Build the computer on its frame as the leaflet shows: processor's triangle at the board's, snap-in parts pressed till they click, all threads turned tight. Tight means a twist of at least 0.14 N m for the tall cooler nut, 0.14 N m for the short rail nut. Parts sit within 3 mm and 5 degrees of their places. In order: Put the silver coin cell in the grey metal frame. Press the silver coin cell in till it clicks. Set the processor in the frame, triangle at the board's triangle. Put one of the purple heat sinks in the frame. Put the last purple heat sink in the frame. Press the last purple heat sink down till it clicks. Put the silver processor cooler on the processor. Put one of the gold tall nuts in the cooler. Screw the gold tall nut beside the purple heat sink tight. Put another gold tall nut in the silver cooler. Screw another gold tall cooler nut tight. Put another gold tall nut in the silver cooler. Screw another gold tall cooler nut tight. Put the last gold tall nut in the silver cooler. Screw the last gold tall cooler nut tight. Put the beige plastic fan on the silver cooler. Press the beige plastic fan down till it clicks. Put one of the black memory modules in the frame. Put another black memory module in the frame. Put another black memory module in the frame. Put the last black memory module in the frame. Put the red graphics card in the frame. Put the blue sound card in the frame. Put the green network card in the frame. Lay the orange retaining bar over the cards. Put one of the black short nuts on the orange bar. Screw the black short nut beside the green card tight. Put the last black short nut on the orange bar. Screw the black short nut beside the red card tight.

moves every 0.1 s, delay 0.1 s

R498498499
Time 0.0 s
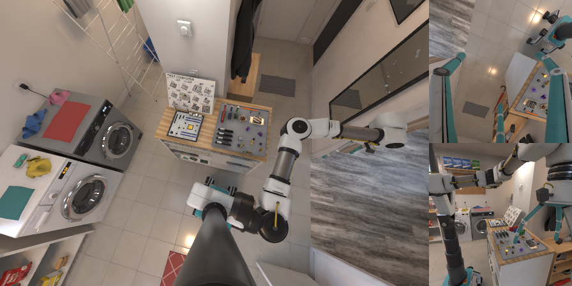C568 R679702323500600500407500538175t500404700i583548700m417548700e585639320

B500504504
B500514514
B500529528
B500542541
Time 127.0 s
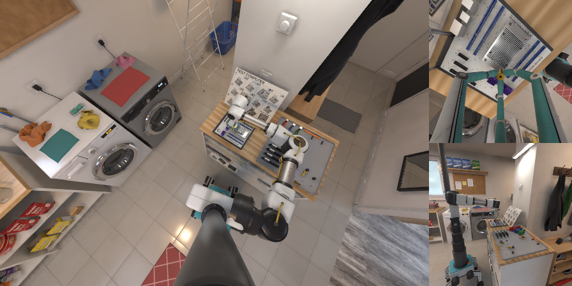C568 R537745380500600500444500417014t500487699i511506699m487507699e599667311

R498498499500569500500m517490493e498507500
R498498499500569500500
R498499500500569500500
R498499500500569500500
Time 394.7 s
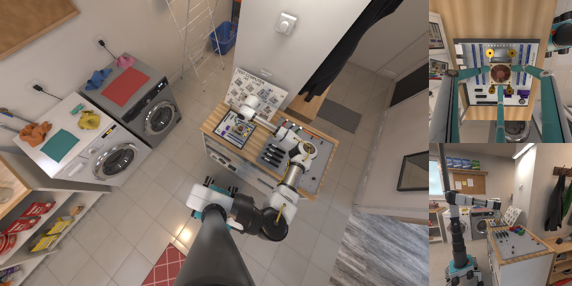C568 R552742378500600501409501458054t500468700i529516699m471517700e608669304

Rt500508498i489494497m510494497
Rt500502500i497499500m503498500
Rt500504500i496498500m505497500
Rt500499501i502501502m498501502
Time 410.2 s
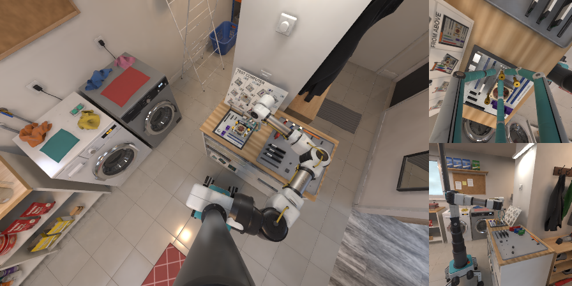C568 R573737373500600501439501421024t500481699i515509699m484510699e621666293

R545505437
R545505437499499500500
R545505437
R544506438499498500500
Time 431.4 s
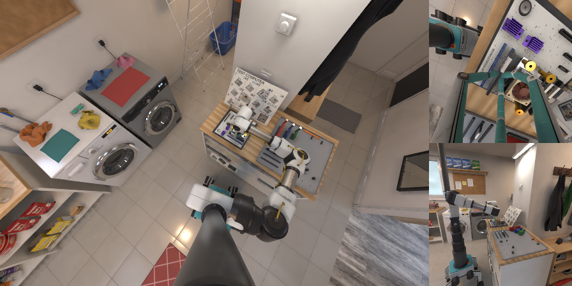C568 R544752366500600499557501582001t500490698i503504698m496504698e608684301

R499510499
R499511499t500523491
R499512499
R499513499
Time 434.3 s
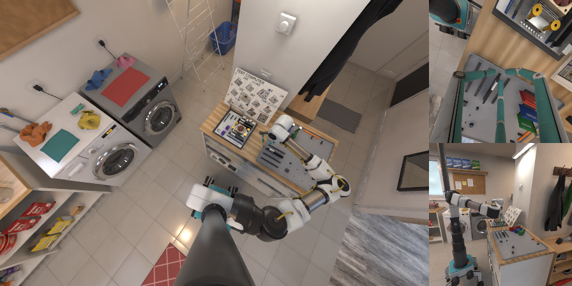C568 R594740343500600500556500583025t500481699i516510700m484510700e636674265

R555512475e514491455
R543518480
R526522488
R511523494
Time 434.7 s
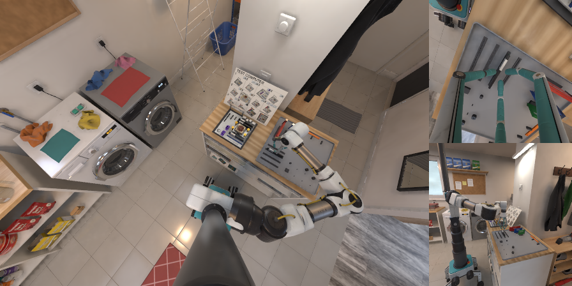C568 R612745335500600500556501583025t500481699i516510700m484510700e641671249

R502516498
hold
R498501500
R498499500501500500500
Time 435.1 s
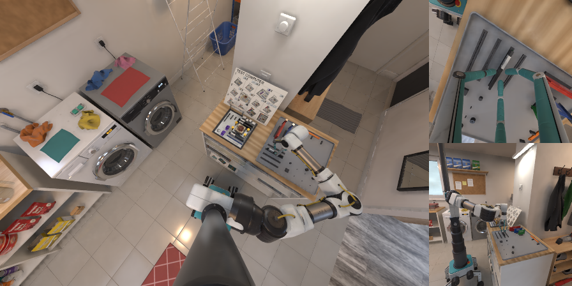C568 R614751334500600499556501583025t500481699i516510700m484510700e641673247

hold
hold
R498505500
R498511500
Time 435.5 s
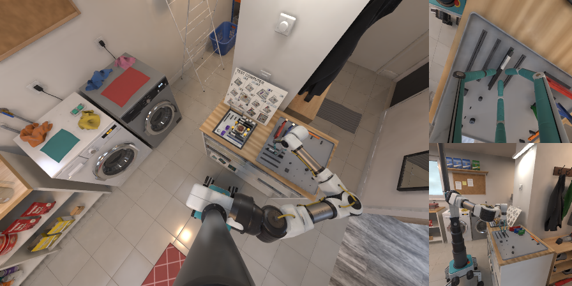C568 R614751334500600500556500583025t500481699i516510700m484510700e641673246

R498515500
R499513500
R499508499
hold
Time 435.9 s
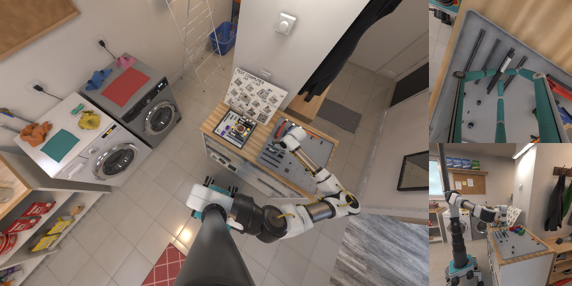C568 R614756334500600500556500583025t500481699i516510700m484510700e641675247

R499500499
Rt500502500i498498500m503498500
Rt500504500i496497500m505497500
Rt500504500i496497500m505497500
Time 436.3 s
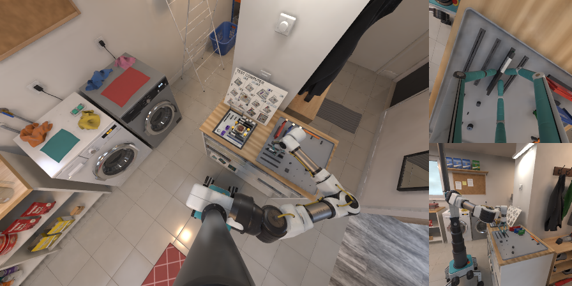C568 R614757334500600500556500583022t500483699i515509700m485509700e641675246

Rt500504500i495497500m505497500
Rt500504500i495497500m505497500
Rt500504500i495497500m505497500
Rt500499500i495497500m505497500
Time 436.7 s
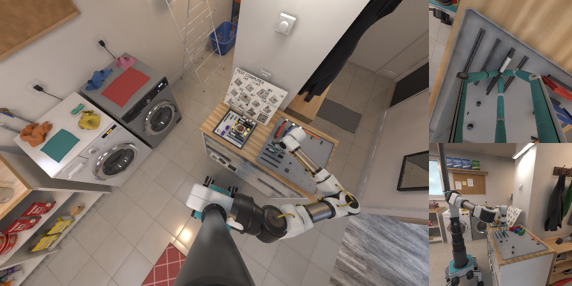C568 R614757334500600500556500583009t500487699i509505700m492505700e641675246

Rt500499500i495497500m505496500
Rt500501500i498498499m502498499
Rt500511497i489493494m512492494
Rt500520492i478487488m523486487
Rt500526489i470482483m530482482
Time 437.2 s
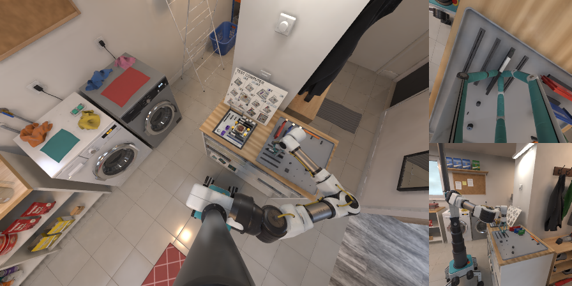C568 R614757334500600500556500583004t500487700i505504699m495504700e641675246

hold
Ri472482484
Rt500523490
hold
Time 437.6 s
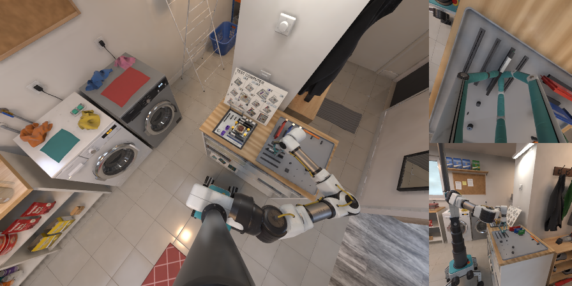C568 R614757334500600500556500583001t500490698i504504699m496504699e641675246

hold
R499488499
R499477499
R498466500
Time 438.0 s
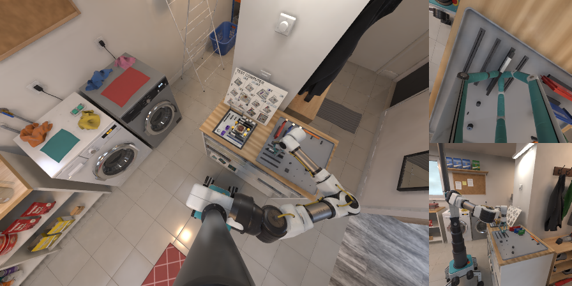C568 R614756334500600500556500583001t500490698i504504699m497504699e641675246

R498462500
R498466500
R499472500
R498483499
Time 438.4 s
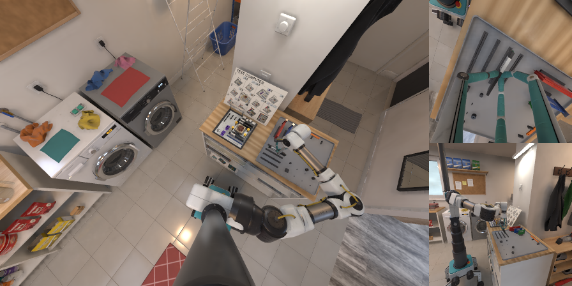C568 R614744334500600501556500583001t500490698i504504699m497504699e642671246

hold
hold
hold
R499486499
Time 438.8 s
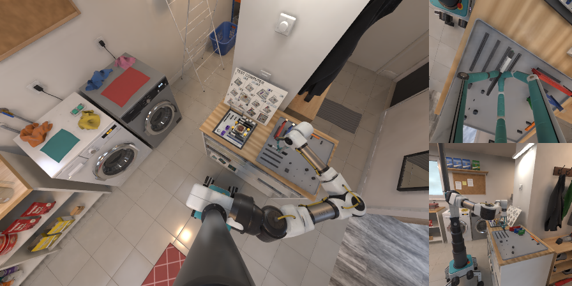C568 R614740334500600500556500583001t500490698i504504699m497504699e642670247

R496473500e502488501
R483466505
R466469511
R448482518
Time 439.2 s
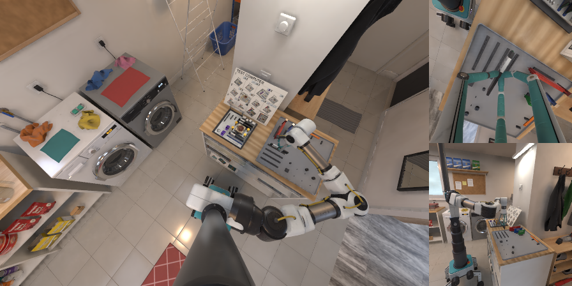C568 R611732335500600500556500583001t500490698i504504699m497504699e642667248

R437496522
R431506523499501499500
R429510524e478514550
R428511524500501500500e474512551
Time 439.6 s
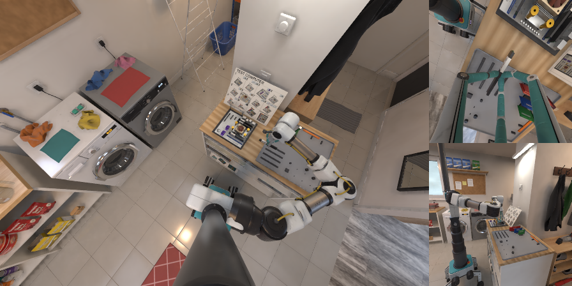C568 R590731343501600499557500583001t500490698i504504699m497504699e638669263

R429511524e471512549
R429512523501501500500e467513548
R429512523501501500500e462514548
R430513523e460514545
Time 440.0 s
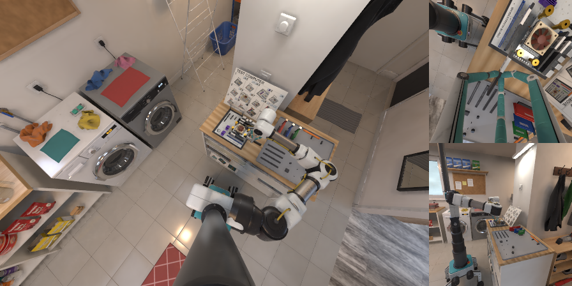C568 R566736351501600499557500582001t500490698i504504699m497504699e627673282

R433514522e458513542
R443518519501501500500e463513533
R455521515
R473524508
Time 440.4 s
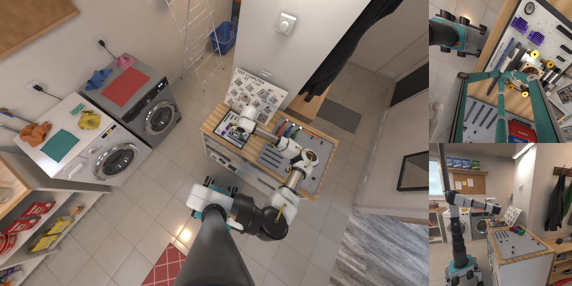C568 R545741359501600500558500581001t500490698i504504699m497504699e613678297

R487523503
R496517500500500501500
hold
hold
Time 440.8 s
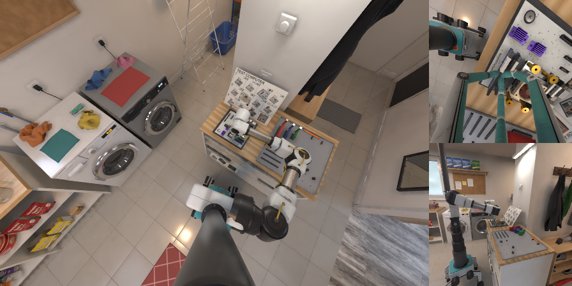C568 R540749361501600500559500581001t500490698i504504699m497504699e608682300

R499499499
hold
R499499499
R499500499
R499502499
R499503499501501499500
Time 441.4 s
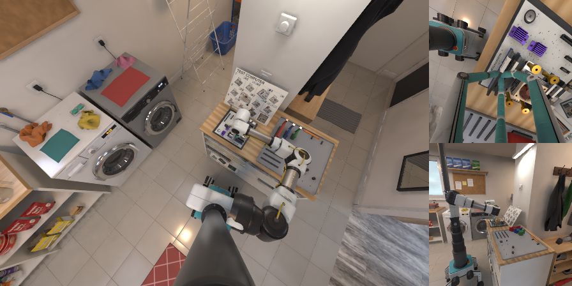C568 R540749361500600500559500581001t500490698i504504699m497504699e608683300

R499504499
R499504499
R499504499500500500500
R499504500
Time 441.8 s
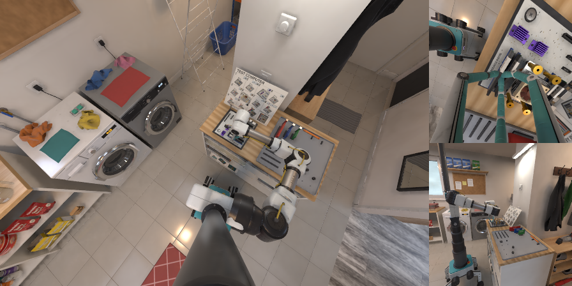C568 R540751361501600500559499581001t500490698i504504699m497504699e608684300

R499504500
hold
hold
hold
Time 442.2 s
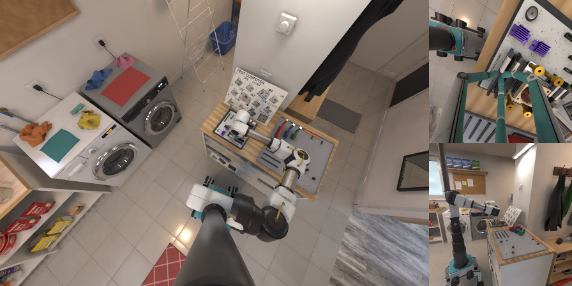C568 R541752361501600500559499581001t500490698i504504699m497504699e608684300

R499502499
R499503499
R499505499
R499507499
R499508499
R499510499m528482484
R499511499
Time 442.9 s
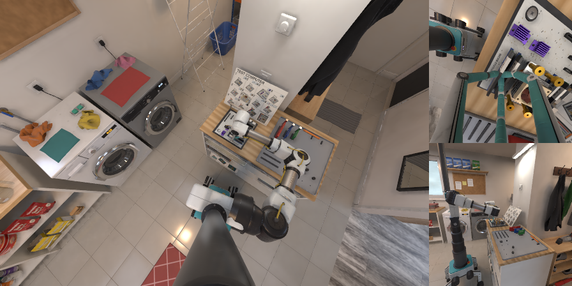C568 R541752361501600501559499581001t500490698i504504698m497504699e608685300

R499512499
R499512499
hold
hold
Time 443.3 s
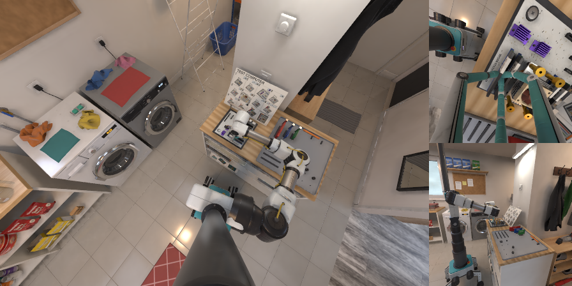C568 R541753362500600501559499581001t500490697i503504698m497504699e608685300

R500503499t500517494i479487489m522486489
R500497499t500506498i493495497m508495497
R499496499t500499500i501500500m499500500
Rt500499500m499500500
Rt500499500i501501500m498501500
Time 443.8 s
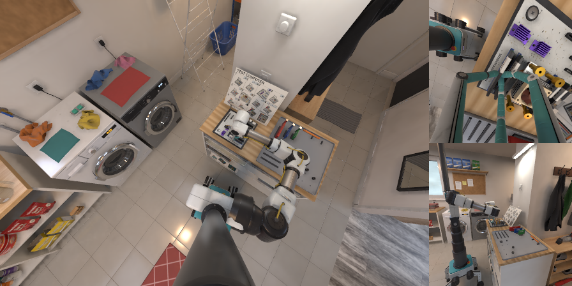C568 R541753361501600500559499581003t500488698i505504699m496505699e608685300

R499498499t500499500
hold
Ri501500499m499500499
hold
R499492499t500502500
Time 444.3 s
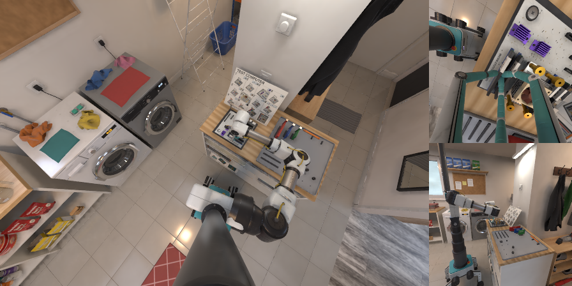C568 R541753361501600500559499581007t500487698i506505698m494506699e608685299

R499479499
R504465501500499500500t500495500i509504500m491504500e506480503
R513455503500497500500t500488501i515507501m485507501
R530458506500488500500t500491501i511505501m488505501
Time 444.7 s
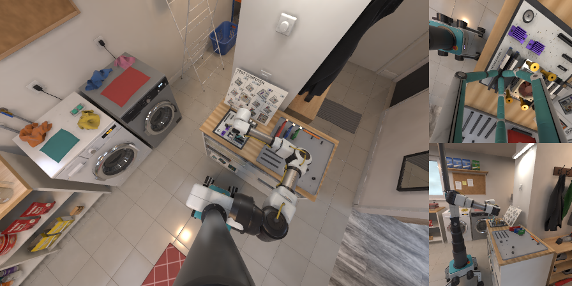C568 R542745361501600500559499581017t500484698i512508698m488508698e609682300

R550470510499473500500i505502501m495502501
R565482513499463500500
R572492515499459500500
R573496516500460499500
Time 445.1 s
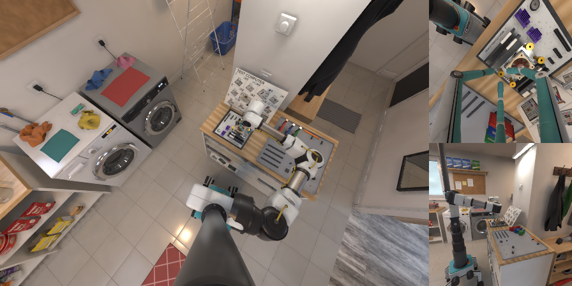C568 R559735364500600500530500595033t500477699i520512699m480512700e617674296

R573498516500461499500t500500501
R573498516500461499500
R573498516500461500500e515487485
R573498516500461500500e512488487
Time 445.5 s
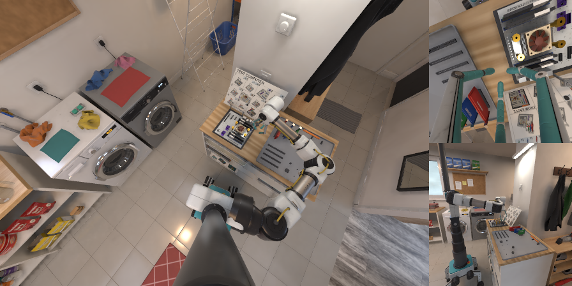C568 R585735370500600500483500599033t500477700i520512699m480512700e624670288

R574498516500461499500e508488492
R572498516500460499500
R571500515501459499500
R565503514501463499500
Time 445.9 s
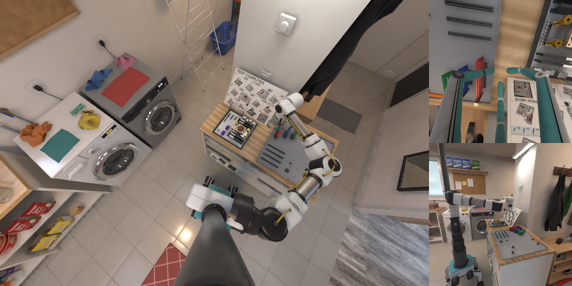C568 R611735376499600499440500580033t500477700i520512699m480512700e627665285

R555509511501471499500
R538516508500482499500
R519522504500491499500
R505519501
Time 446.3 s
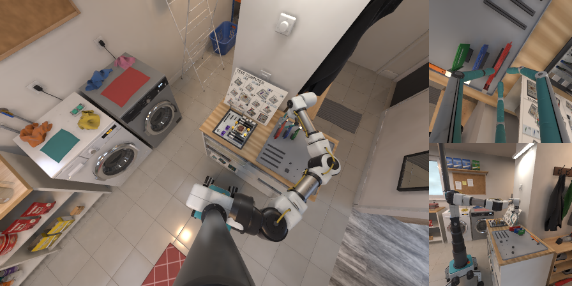C568 R629739380499600499418500557033t500477700i520512699m480512700e625665287

R500511499
R498503499501500499500
hold
hold
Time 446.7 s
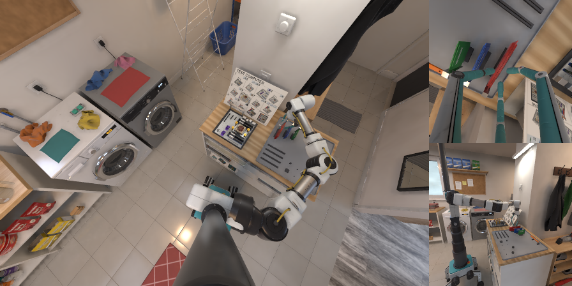C568 R630743380500600500417500555033t500477700i520512699m480512700e625667288

hold
R500504498
R500509497
R500514497500501500500
R499516498
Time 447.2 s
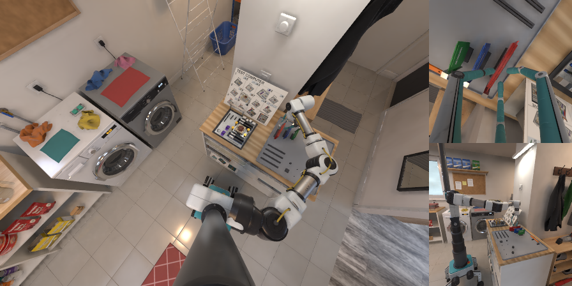C568 R631745379500600500417500555033t500477700i520512699m480512700e625668287

R498515499
R498512499e498503502
hold
R499501499
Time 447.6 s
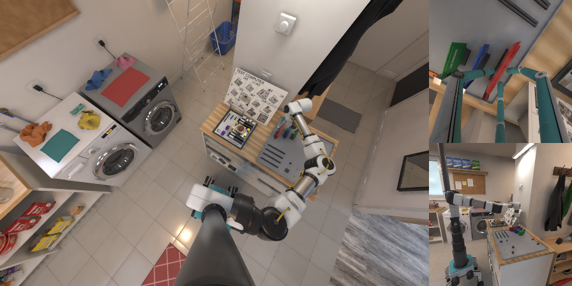C568 R631751379500600500417500556033t500477700i520512699m480512700e624670287

hold
Rt500504500i498499501m503498500
Rt500506500i496498501m505497500
Rt500506500i496497500m505497500
